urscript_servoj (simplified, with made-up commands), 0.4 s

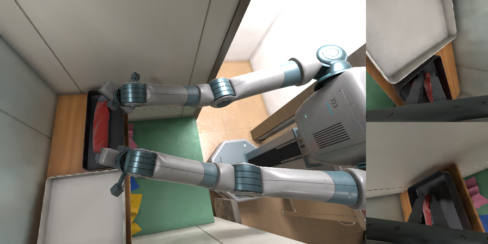R joints 72 -6 -4 40 -25 -78 129, 959 -242 1158, 56 -37 -74, -62 41 -67, 18. L joints 72 -12 -5 39 9 -70 87, 960 0 1160, 61 -28 -74, 72 -18 67, 18. Torso joints 848. Base. Camera 761 171 1850, -16 -38 -91, -98 14 12
right: servoj([1.2526, -0.1113, -0.0615, 0.6953, -0.4408, -1.3664, 2.2448])
right: rq_move(220)
left: servoj([1.2532, -0.2119, -0.0846, 0.6849, 0.1545, -1.2149, 1.5112])
left: rq_move(219)
set_torso([0.848])
set_base([0.000, 0.000, 0.0000])

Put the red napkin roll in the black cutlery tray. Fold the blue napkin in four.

right: servoj([1.2283, -0.1170, -0.0609, 0.8105, -0.4419, -1.4513, 2.2078])
left: servoj([1.2074, -0.2016, -0.0863, 0.8469, 0.1519, -1.3257, 1.5188])
set_base([0.000, 0.000, -0.0001])
